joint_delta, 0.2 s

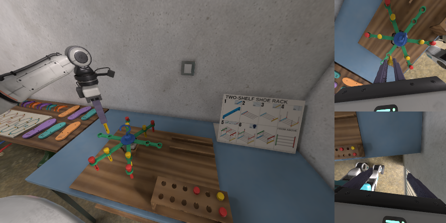R joints 125 73 -89 122 -61 113 -125, 310 -320 320, 0 0 -100, 0 -100 0, 128. L joints 93 82 -72 98 94 -110 -14, 384 483 243, -1 -1 -100, -51 -86 1, 20. Torso joints 364. Base. Camera 150 40 552, 75 37 -55, 44 -90 0

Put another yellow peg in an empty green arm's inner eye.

L481506490498484528487480
